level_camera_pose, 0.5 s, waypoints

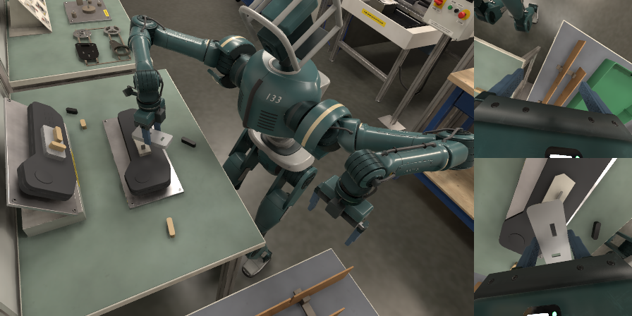R -196 747 759, 0 100 0, 32 0 95, 55. L 308 660 412, 0 100 0, 64 0 -77, 110. Base. Camera 881, 8 73 67, 99 -11 0
R451687440500600500532500595055 L577665353500600500564500423110 B500500500

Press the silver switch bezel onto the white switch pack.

R440690444499600500589501546045
